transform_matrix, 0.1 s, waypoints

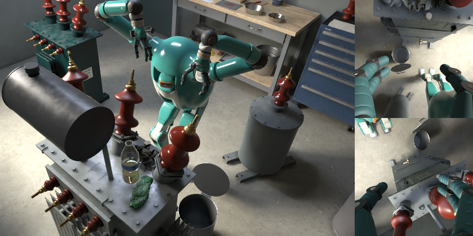R 351 26 1243, 13 31 -94, 23 91 33, 93, tips 0 -58 146, 12 52 147, -12 52 147. L 347 343 1207, 31 -3 -95, 2 -100 3, 93, tips 0 57 146, 12 -53 147, -12 -53 147. Camera 1306 974 1996, -61 -45 -65, -63 77 6
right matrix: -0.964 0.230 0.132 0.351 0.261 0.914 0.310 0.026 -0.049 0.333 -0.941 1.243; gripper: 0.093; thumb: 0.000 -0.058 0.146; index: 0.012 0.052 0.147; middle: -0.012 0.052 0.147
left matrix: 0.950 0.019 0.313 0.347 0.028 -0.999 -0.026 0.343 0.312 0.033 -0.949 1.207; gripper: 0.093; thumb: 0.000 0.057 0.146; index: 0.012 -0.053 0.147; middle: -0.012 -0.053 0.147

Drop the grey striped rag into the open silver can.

right matrix: -0.940 0.288 0.182 0.367 0.339 0.847 0.410 0.034 -0.036 0.447 -0.894 1.215; gripper: 0.083; thumb: 0.000 -0.053 0.146; index: 0.012 0.044 0.147; middle: -0.012 0.044 0.147
left matrix: 0.918 0.022 0.396 0.372 0.035 -0.999 -0.025 0.343 0.395 0.037 -0.918 1.185; gripper: 0.084; thumb: 0.000 0.054 0.146; index: 0.012 -0.046 0.147; middle: -0.012 -0.046 0.147
